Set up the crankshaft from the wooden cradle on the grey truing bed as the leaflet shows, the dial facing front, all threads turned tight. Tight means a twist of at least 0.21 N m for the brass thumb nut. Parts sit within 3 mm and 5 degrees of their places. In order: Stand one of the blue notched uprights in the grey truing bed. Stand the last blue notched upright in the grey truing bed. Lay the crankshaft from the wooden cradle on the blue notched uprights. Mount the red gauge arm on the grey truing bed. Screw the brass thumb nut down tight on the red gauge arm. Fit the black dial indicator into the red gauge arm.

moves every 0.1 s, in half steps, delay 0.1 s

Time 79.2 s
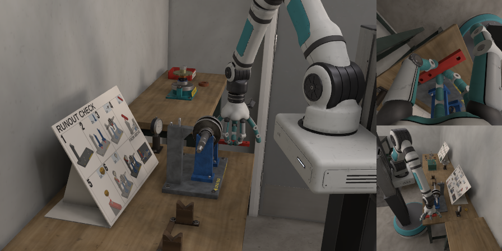C520 R546649624500600500486500401018t500482643i589471645m509514643r491514643l409470644e567504571

R540416466
R540410460500502502500
R536410454
R526410448498502500500t500522485m499484492
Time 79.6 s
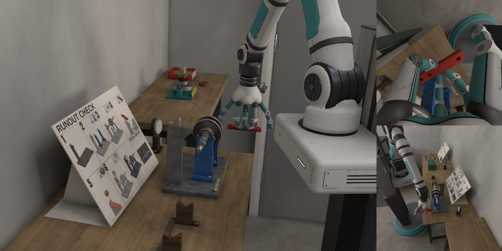C520 R555629615499600500484500401018t500482643i589471645m509514643r490514644l410471645e577489552

R516412444498504500500
R500418438
R482424430
R460436426498502498500m500484492r502481490
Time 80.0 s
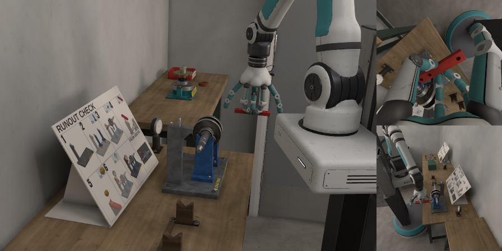C520 R556613603499600500482500402018t500482643i589471645m509514643r490514644l410471645e582483535

R444450428
R430466430500502500500
R420476434500502500500
R414484438
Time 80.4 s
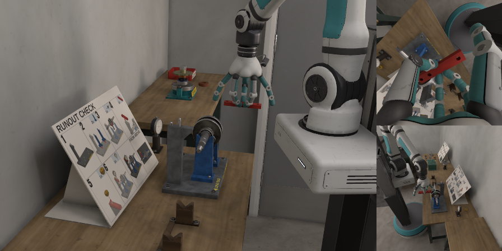C520 R544603587500600501481500402018t500482643i589471645m509514643r490514644l410471645e587481519

R410488440
R408492442500500500500t500523484m501484492r501481490
R408496444500502498500
R408500446
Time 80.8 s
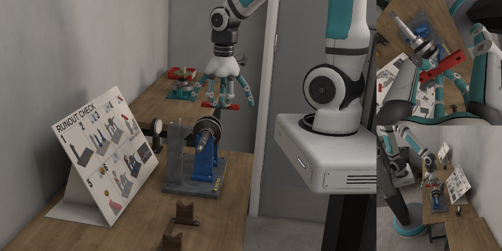C520 R525601574501600501480501402018t500482643i589471645m509514643r490514644l410471645e587481518

R408502448
R420502456500500500500m502484493
R436504466
R460510478
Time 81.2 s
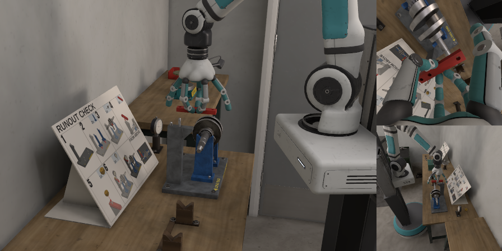C520 R507602564502600501480502402018t500482643i589471645m510514643r490514644l410471645e579482522

R480514488
R492508496
hold
hold
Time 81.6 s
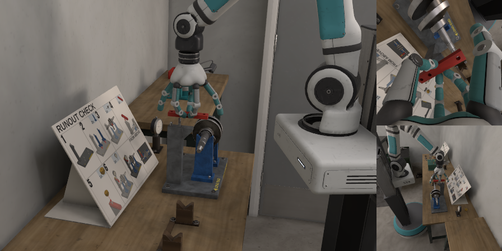C520 R502604561502600501480501402018t500482643i589471645m510514643r490514644l410471645e575482523

hold
Rt499523483m503484493r500481490
hold
R502498502
hold
R502498502
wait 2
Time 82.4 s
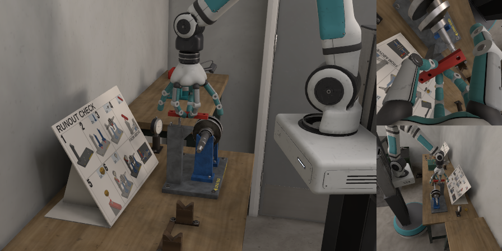C520 R502604561502600501480501402018t500482643i589471645m510514643r490514644l410471645e575482523

Rm504484493r499481490
R500498500
R500500498
R500502498
R500504500
R502506500
R502506500
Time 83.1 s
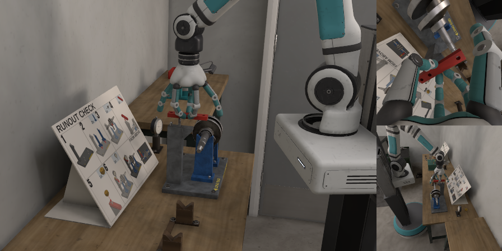C520 R502605561502600501480501402019t500482643i589471645m510514643r490514644l410471645e574483524

R502508500r498481490
R502508500
R502506500
R500506500
